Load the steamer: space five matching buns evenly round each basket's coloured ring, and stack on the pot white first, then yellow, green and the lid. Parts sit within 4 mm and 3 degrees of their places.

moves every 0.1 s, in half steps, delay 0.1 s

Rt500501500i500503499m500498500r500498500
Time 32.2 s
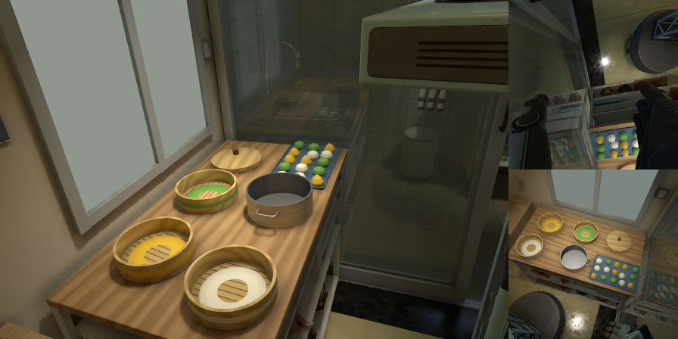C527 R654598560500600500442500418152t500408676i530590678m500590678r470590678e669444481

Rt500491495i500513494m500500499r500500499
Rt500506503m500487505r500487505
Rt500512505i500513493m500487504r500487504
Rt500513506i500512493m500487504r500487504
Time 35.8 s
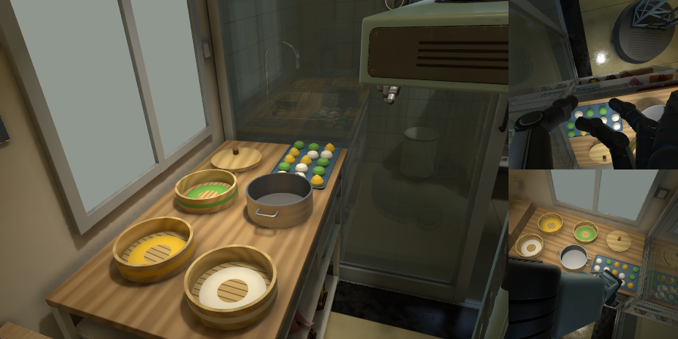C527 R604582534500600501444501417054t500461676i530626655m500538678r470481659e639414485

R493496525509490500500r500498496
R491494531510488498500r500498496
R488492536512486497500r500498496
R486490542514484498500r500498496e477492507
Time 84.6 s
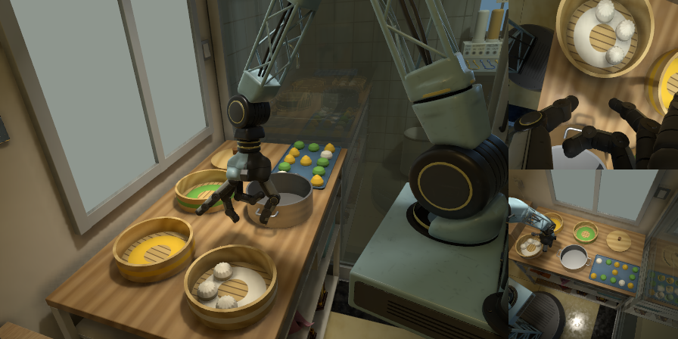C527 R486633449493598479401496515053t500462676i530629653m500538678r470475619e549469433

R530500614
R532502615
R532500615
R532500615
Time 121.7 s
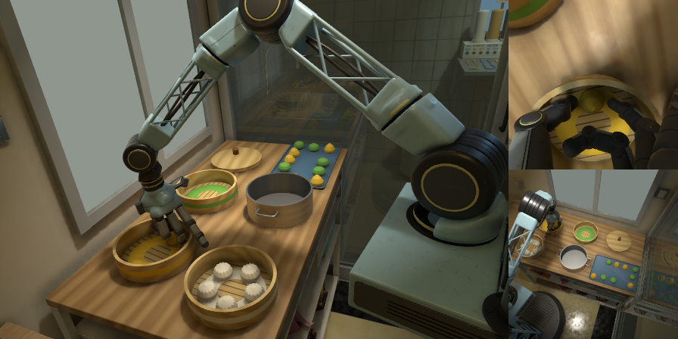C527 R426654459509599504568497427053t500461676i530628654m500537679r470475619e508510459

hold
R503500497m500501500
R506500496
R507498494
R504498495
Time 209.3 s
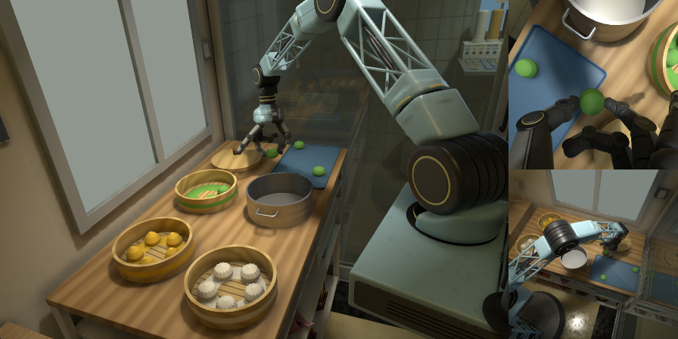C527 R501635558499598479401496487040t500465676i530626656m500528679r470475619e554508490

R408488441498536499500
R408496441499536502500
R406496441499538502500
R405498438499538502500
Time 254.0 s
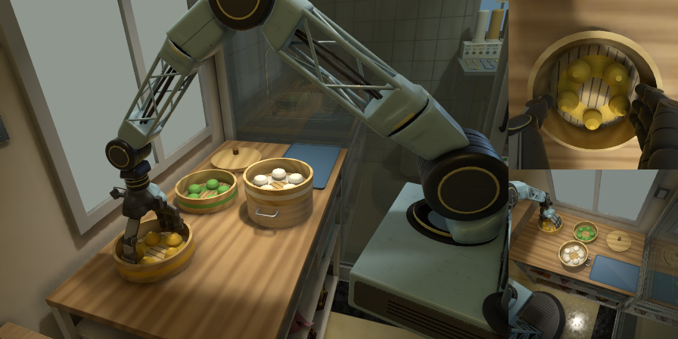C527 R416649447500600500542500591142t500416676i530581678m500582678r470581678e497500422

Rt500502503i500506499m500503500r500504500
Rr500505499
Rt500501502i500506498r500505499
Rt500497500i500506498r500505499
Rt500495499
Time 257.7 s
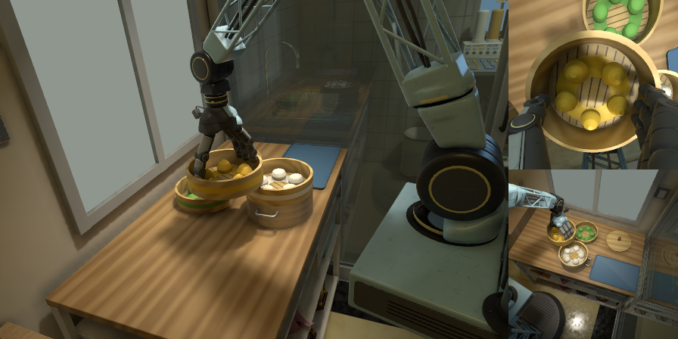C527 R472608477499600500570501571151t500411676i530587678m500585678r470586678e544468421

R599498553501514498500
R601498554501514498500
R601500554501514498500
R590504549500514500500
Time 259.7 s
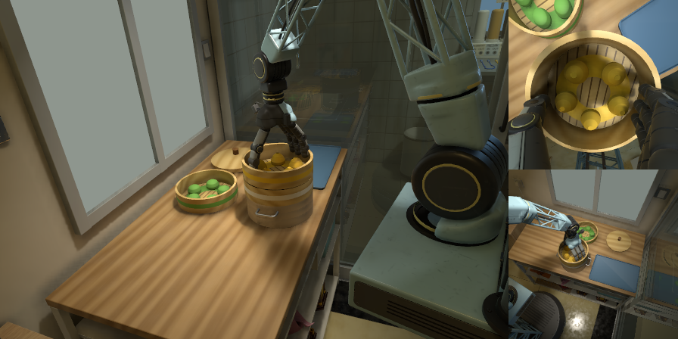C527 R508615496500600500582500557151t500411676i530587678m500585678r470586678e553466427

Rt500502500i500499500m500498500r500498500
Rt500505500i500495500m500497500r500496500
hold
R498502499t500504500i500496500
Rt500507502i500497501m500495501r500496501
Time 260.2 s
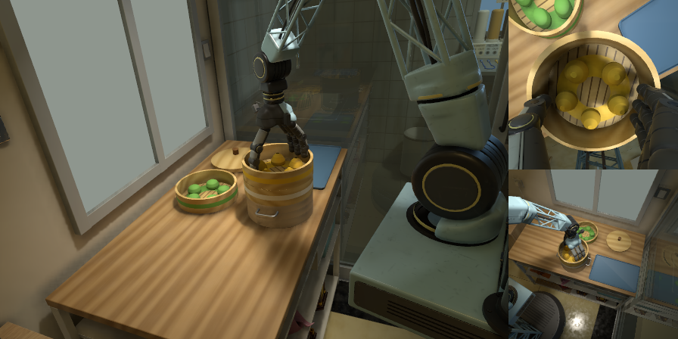C527 R508615496500600500582500557144t500415676i530583678m500582678r470582678e553466426

Rt500499500i500499500m500499500r500499500
Rt500502501i500498500m500498500r500498500
R502486501t500499499i500500499m500502499r500501499
R502466501
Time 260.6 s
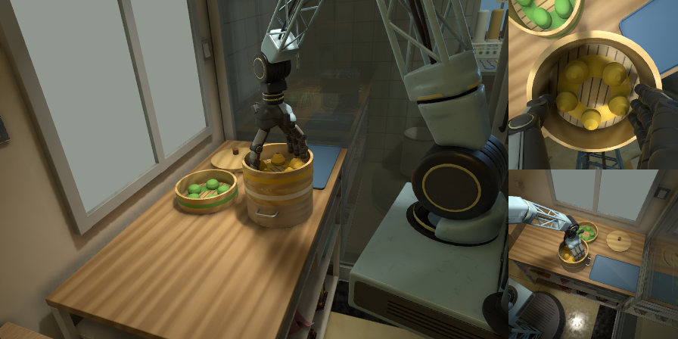C527 R507615496500600500582500557139t500417677i530581679m500580678r470580679e553466427

R487444505t500499499m500502500
R462432516500502500500i500501500r500501500
R432446531500504500500
R409474543500506500500e458520531
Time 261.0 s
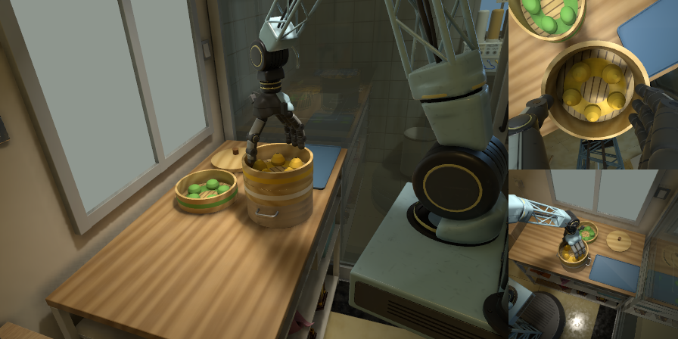C527 R504606498500600500582500557141t500417676i530581678m500582678r470581678e556465423

R396498548500506500500
R391508548500506500500
R392514546499506502500
R392520546499506502500
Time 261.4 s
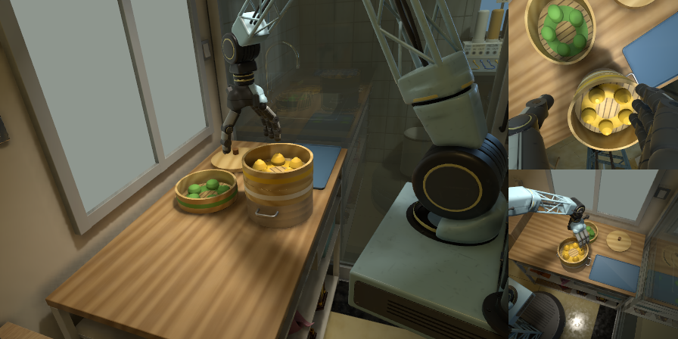C527 R485603507500600500585500553142t500417676i530582678m500582678r470582678e545470431

R394528547501506503500
R397536544502506501500
R404548543502506501500
R410562541501506503500
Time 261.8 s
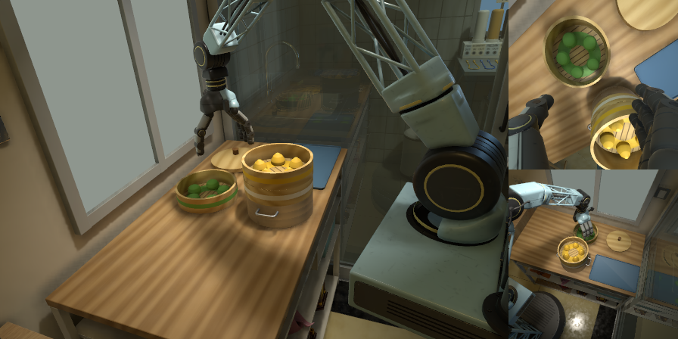C527 R463608516500600499587500549142t500417676i530582678m500582678r470582678e529481440

R423578536501506503500
R439592528501506503500
R459594519502506501500
R478584510
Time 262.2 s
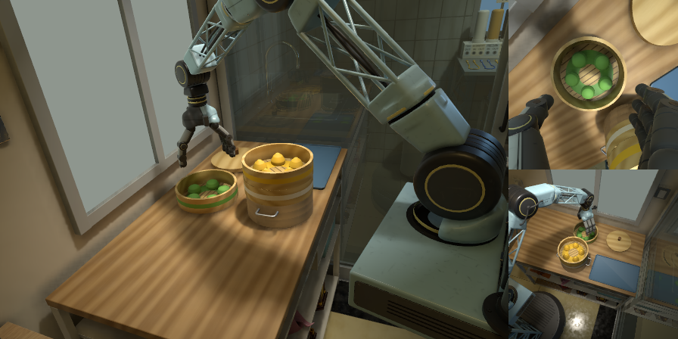C527 R447622523501600499589500546142t500417676i530582678m500582678r470582678e514496449

R494558504503502503500
R501532503501502503500
R502512501
hold
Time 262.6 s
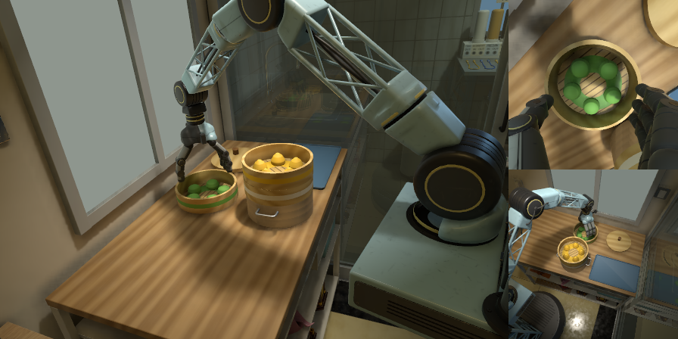C527 R444635524500600500590500544141t500417676i530582678m500582678r470582678e509503452

hold
R502498501
hold
hold
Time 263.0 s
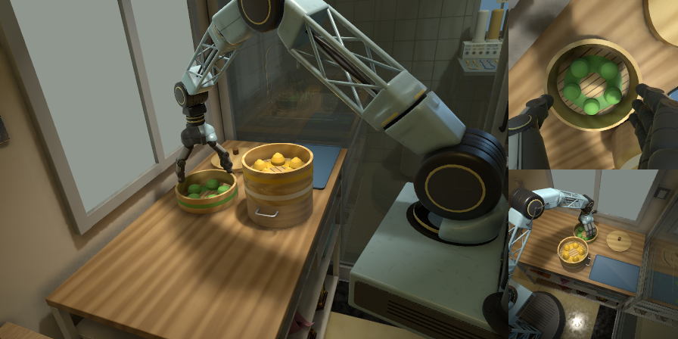C527 R444636524500600500590500543141t500417676i530582678m500582678r470582678e509504452

hold
R500512500
R501526498
R499540497
R498542499
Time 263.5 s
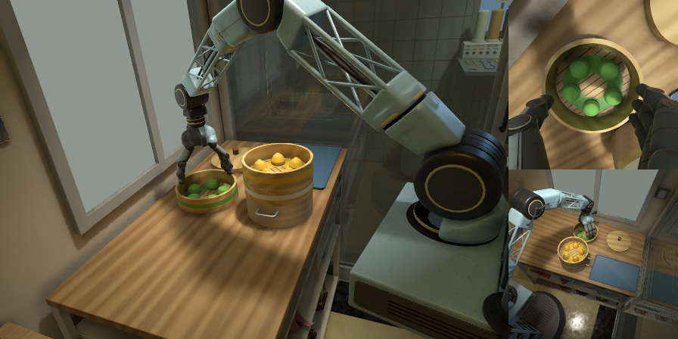C527 R444638524500600500590500543141t500417676i530582678m500582678r470582678e508505453

R500542500
R500538500
R498526499e498510510
R497516497
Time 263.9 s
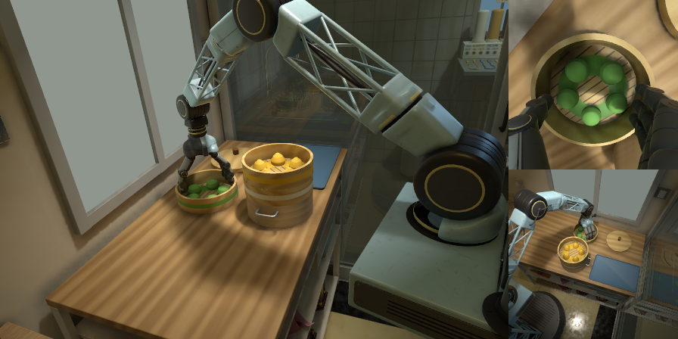C527 R444646524500600499590500543141t500417676i530582678m500582678r470582678e506509455

R498508499
hold
hold
hold
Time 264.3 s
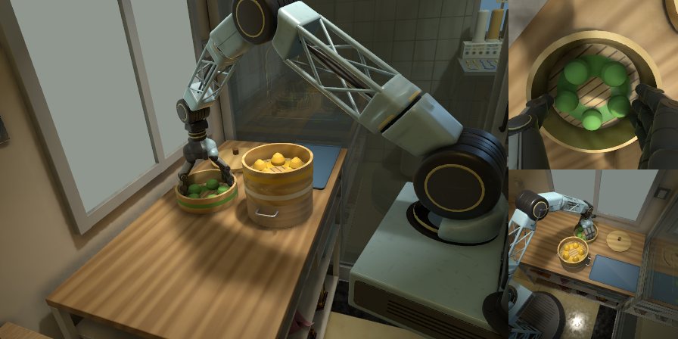C527 R443649524500600500590500543141t500417676i530582678m500582678r470582678e506510456

Rt500502503i500500501m500503500r500499501
Ri500505499r500505499
Rt500501502i500506499
Rt500497500i500507498r500506498
Rt500495499i500506499r500505499
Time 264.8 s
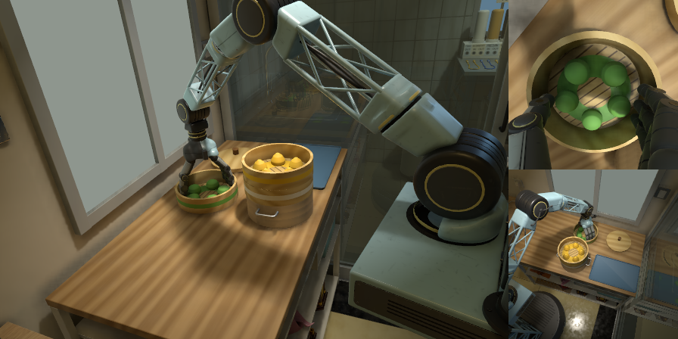C527 R443649524500600500590500543144t500417678i530587677m500585678r470586677e506510456

Rt500494499i500505499
Rt500494499i500505499r500503500
Rt500494498i500507497r500504499
Rt500493497i500510496r500505499
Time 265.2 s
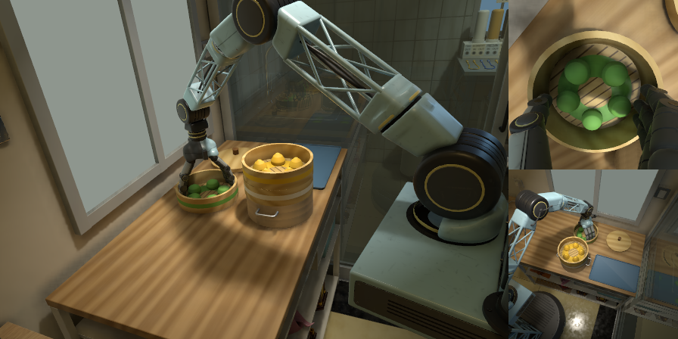C527 R443649524500600500590500543148t500413678i530590677m500585678r470589677e506510456

Rt500490496i500512494r500507498
Rt500487495i500513494r500508497
Rt500485494r500512495
Rt500481490r500513494
R500486500
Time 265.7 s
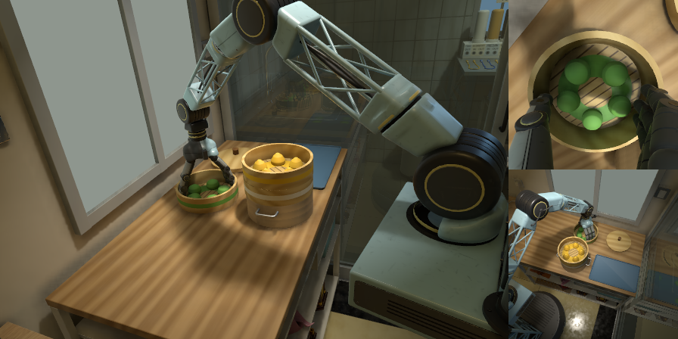C527 R443649524500600499590500543147t500414679i530591677m500585678r470589678e506510456

R501464498
R501430498502498501500
R503398497
R507380499500496500500
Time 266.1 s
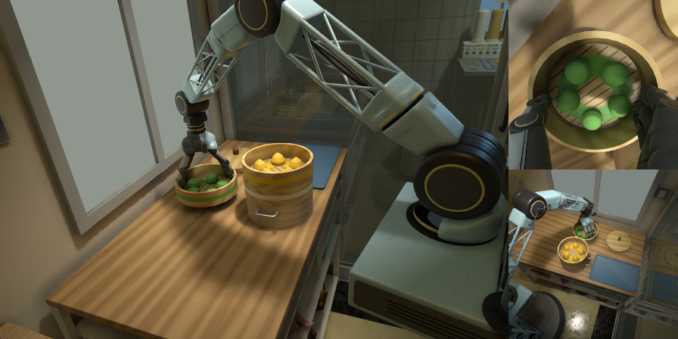C527 R443640524499600500590500544148t500413677i530590677m500585678r470589678e507506454

R512376497500496500500
R518380493500494500500
R525380489
R534384487499496497500
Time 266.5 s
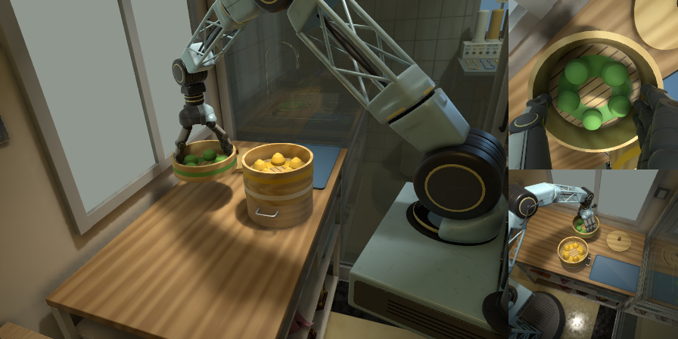C527 R446615522499600500588501547148t500413677i530590677m500585678r470589678e515495448

R545388483499496497500
R559398476500494500500
R573410469500494500500
R589430463
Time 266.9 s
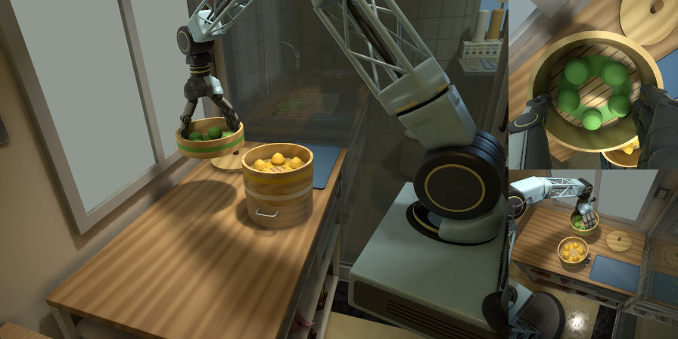C527 R456594518499600501587501550148t500413677i530590677m500585678r470589678e526482440

R598454458498496499500
R608474454498496499500
R613488454499494497500
R611496453
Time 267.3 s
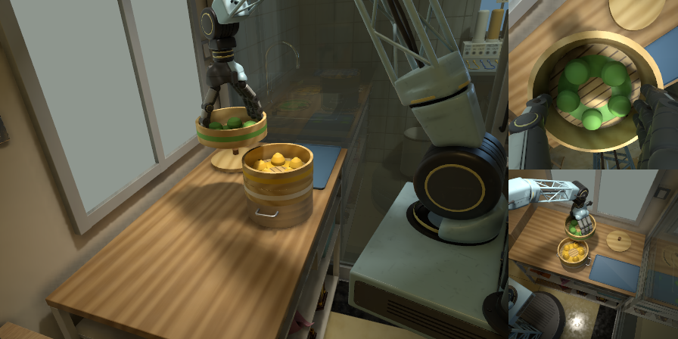C527 R476586510499600500585501552148t500413677i530590677m500585678r470589678e542471430

R610500450499496497500
R609508452498496499500
R605524455498494499500
R581542466
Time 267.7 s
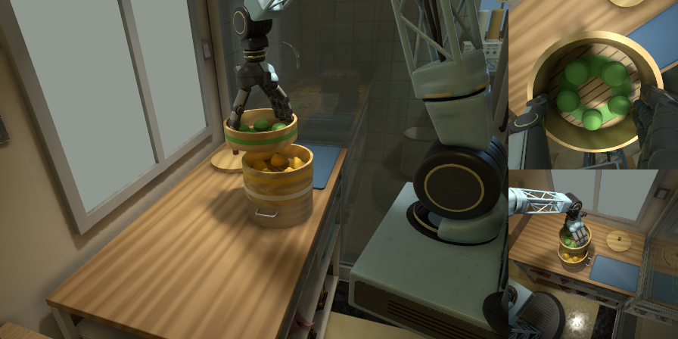C527 R499587500499600500583501555148t500413677i530590677m500585678r470589678e558463420

R546556481501496498500
R517552492
R503536497
R501516498
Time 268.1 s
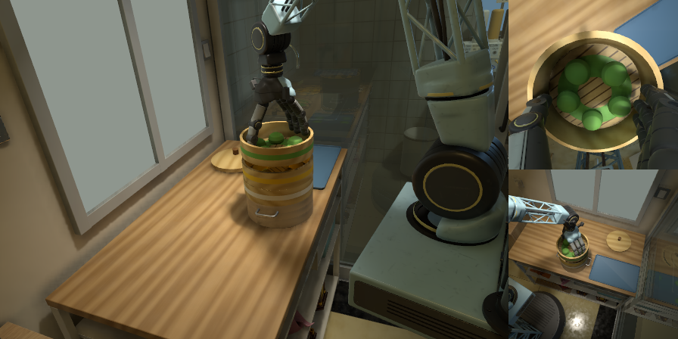C527 R507598496499600500582500557148t500413677i530590677m500585678r470589678e562462418

hold
hold
hold
hold
R498500499
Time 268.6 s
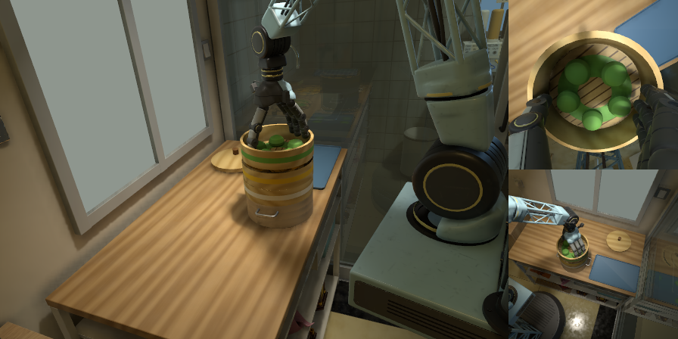C527 R507599496500600500582500557148t500413677i530590677m500585678r470589678e561462419

R496504498
R498510499
R500514500
R500510500
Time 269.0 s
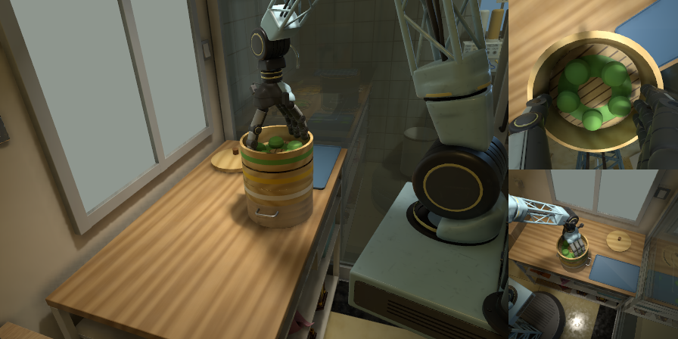C527 R507601496500600500582500557148t500413677i530590677m500585678r470589678e560462419

hold
hold
hold
R502498501t500498498i500496501m500498500r500497500
Rt500502498i500493501m500497500r500494500
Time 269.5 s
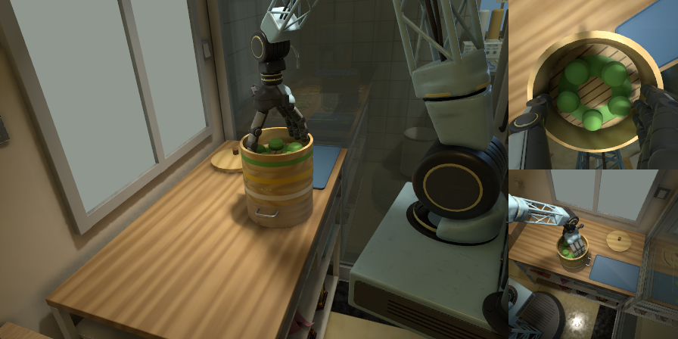C527 R507602496500600500582500557148t500413677i530590677m500585678r470589678e559463420

R502498501
R502500501t500504500i500495500r500496500
Rt500507502i500496501m500495501r500496501
Rt500499500i500499500m500500499r500499500
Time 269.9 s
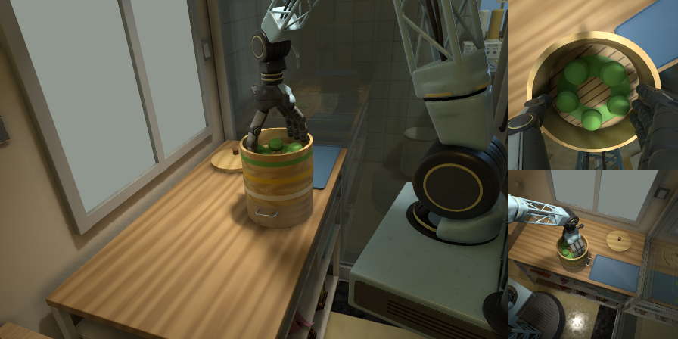C527 R507601496500600500582500557142t500416676i530582678m500581678r470582678e560463420

R500500500t500502501i500498501m500499501r500498501
R500488500t500499499i500500499m500500499r500499500
R500468500t500503500i500496500m500496500r500496500
R493452516t500506499i500494499m500492499r500493499
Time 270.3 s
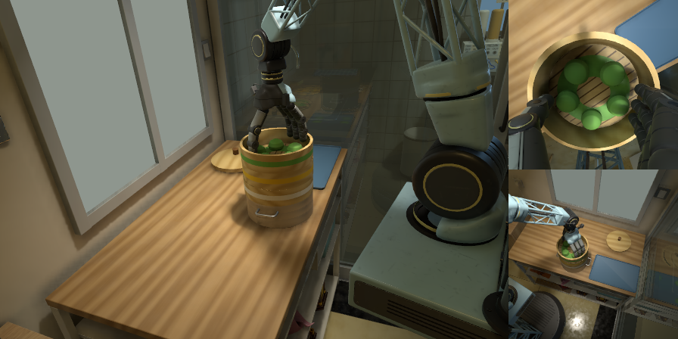C527 R507600496500600500582500557139t500417676i530580678m500579678r470580679e560462420

R482452545t500509500i500491500m500490500r500490500
R468468576t500510500i500490500m500490500r500490500
R460486594499500497500t500508500i500489500m500490500r500489500e453528560
R458498604t500507500i500489500m500489500r500489500
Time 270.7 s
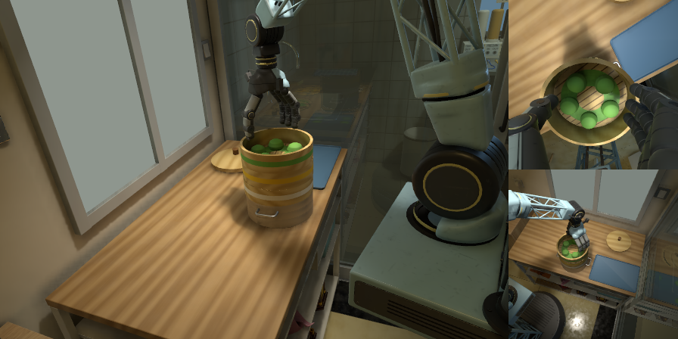C527 R503592507500600500582500557118t500427676i530570678m500568678r470569678e559463422

R457504606501500498500t500506499i500489500m500488500r500489500
R457508606t500507499i500489500m500488500r500489500
R456508603503500499500t500508499i500488500m500489500r500489500
R456512603t500509500i500488500m500489500r500488500
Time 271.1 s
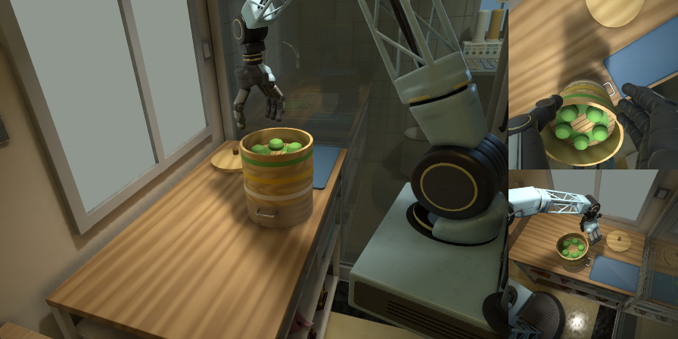C527 R494592528502600500582499557096t500434676i530556678m500554678r470555678e547471437

R456514603t500510500i500488500m500489500r500488500
R458516604t500510500i500489500m500488500r500488500
R458518604504500500500t500510500i500489500m500488500r500488500
R457524601t500510500i500488500m500489500r500489500
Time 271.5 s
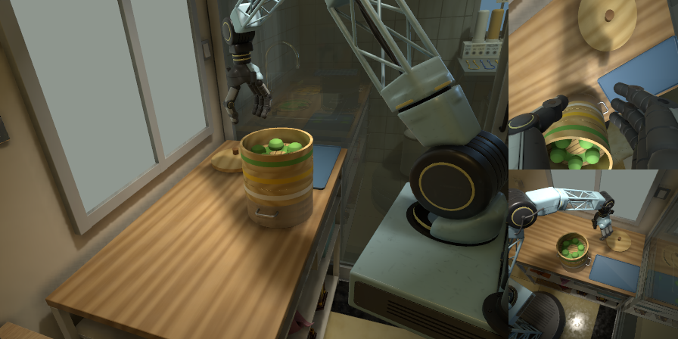C527 R485595549502600500582498557072t500445676i530542678m500540678r470541678e537483452

R456528599t500511500i500495500m500495500r500495500
R458534599503500499500t500512500i500495500m500496500r500496500
R461540598t500512500i500497500
R461548592t500504500i500499500m500499500r500499500
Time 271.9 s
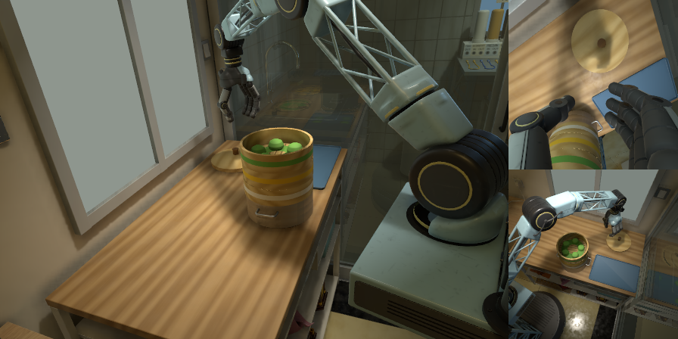C527 R477601569504600501582496557052t500457676i530534678m500533678r470533678e528500468

R464556587t500507498i500494499m500495499r500494499e485608579
R467564579504500500500t500502500i500499500m500499500r500499500e494608578
R471572570t500505500e497610571
R476580559t500502500i500499500m500501500r500501500e492610558
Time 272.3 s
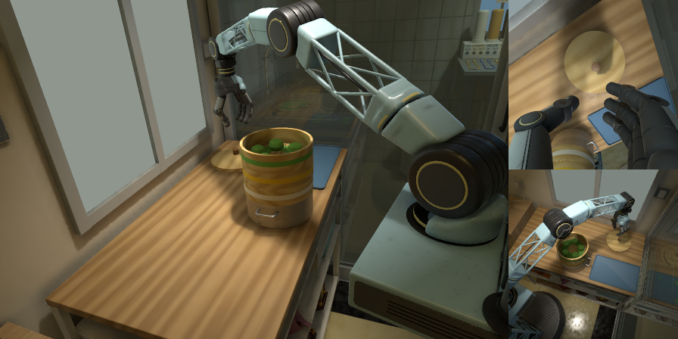C527 R469613587505600502582495557044t500463675i530530678m500530678r470530678e524523484

R480588544502500501500t500509498i500495499m500496499r500496499e490600542
R487586529t500501500i500501500m500501500r500501500
R492570514t500500501
R496546505
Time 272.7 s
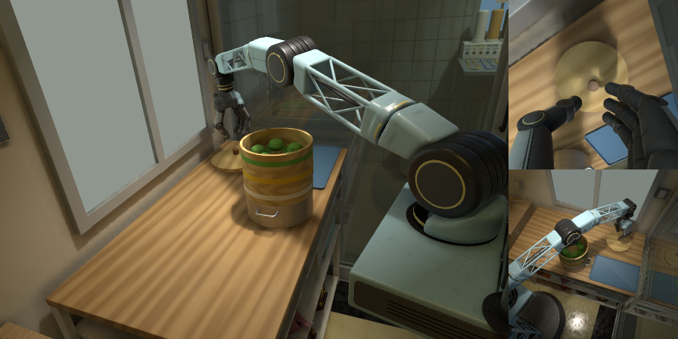C527 R466631595505600503582495557040t500467675i530530678m500530678r470530678e521547495

R499522502
hold
R500500500
hold
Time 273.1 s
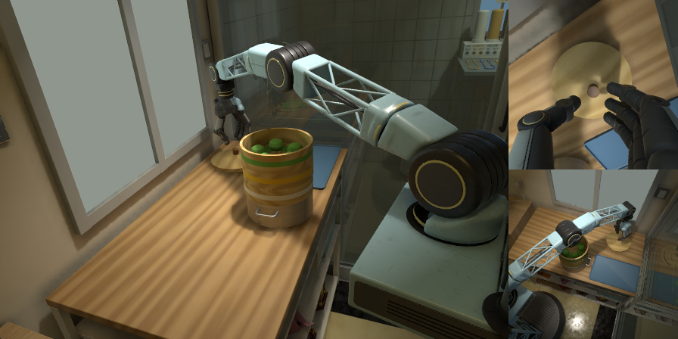C527 R466634595504600503582495557042t500466676i530531678m500531678r470531678e521548495

R501498498501500498500
R502510501
R501526503
R503542503
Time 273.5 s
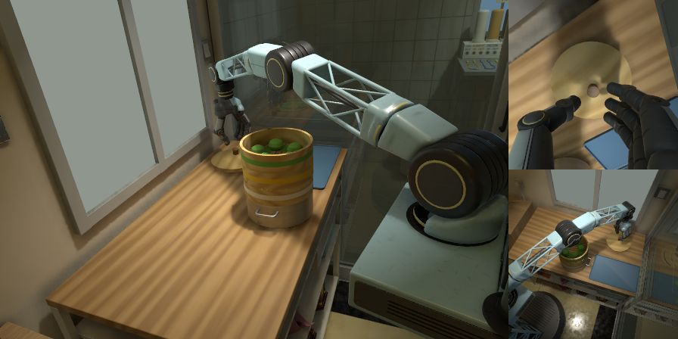C527 R466635595505600503582494557042t500466676i530531678m500531678r470531678e521548495

R503550503
R502544501
R500534500
R500522500
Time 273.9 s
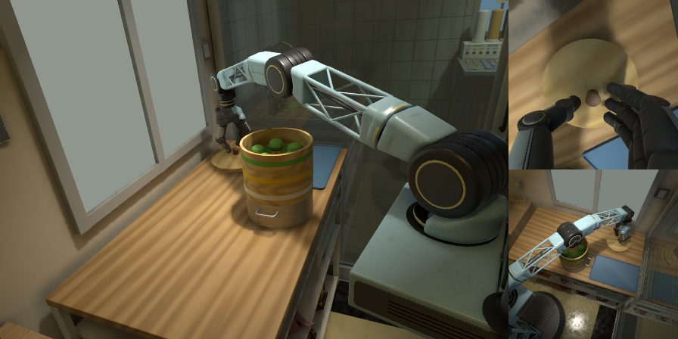C527 R466644596505600503582494557042t500466676i530531678m500531678r470531678e521552496

R500514500
hold
hold
hold
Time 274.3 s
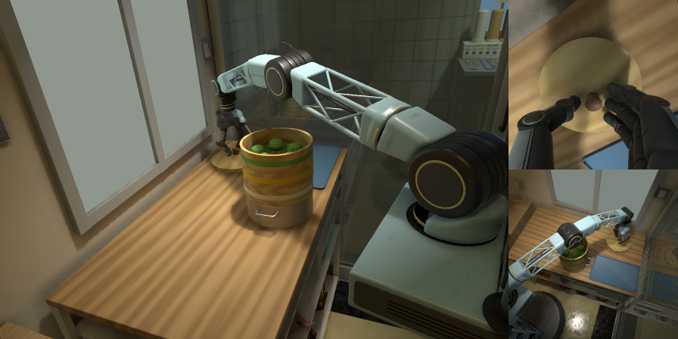C527 R466647596505600503582494557042t500466676i530531678m500531678r470531678e520554496

R500500500
hold
Rt500503500i500498500m500498500r500498500
Rt500506500i500494500m500495500r500494500
Rt500509500i500491500m500492500r500491500
Rt500511500i500489500m500490500r500489500
Rt500502500i500499500m500500501r500499500
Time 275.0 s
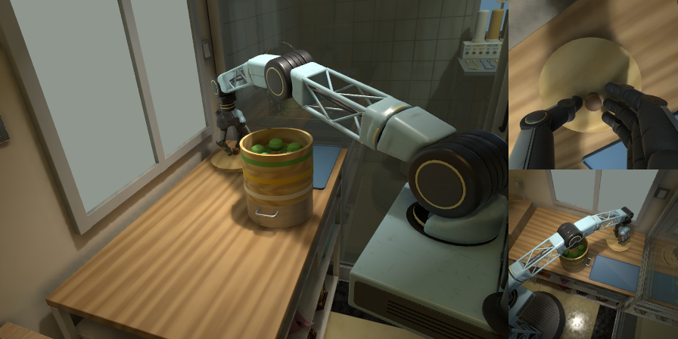C527 R466647596505600503582494557033t500470676i530527678m500527678r470527678e520554496

Rt500506498i500498499m500498499r500498499
Rt500510496i500496498m500495498r500496498
Rt500515495i500492498m500491498r500492498
hold
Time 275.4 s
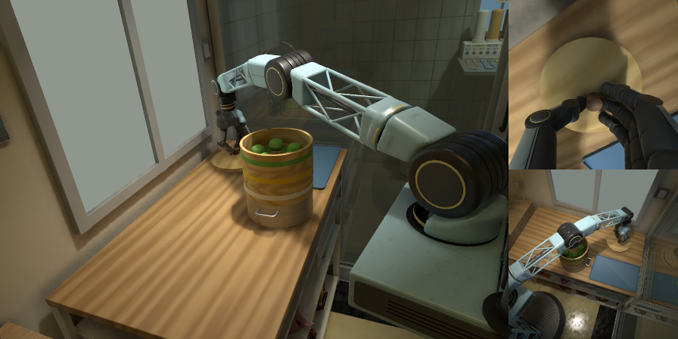C527 R466647596505600503582494557022t500478675i530520677m500523678r470520677e520554496

Rm500490497
Ri500497500m500488497r500497500
Rm500487497
hold
Rt500510497i500498500r500499500
hold
Rm500486496r500499500
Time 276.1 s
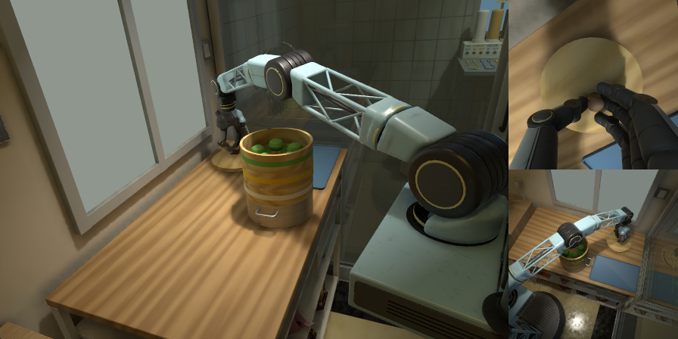C527 R466647596505600504582494557020t500481675i530513676m500524679r470513676e520554496

R500482500
R501460498
R502426496
R503402493t500508497
R506386487m500486496
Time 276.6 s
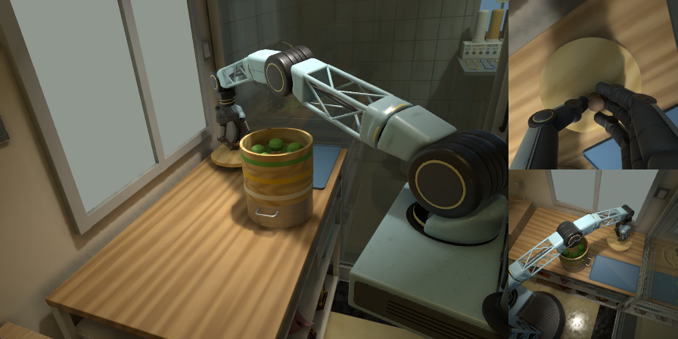C527 R466640596505600504582494557020t500481675i530512676m500525679r470513676e521549495

R509384480t500507498i500501500
R511386470
R514390463t500506498r500501500
R519394452m500487496
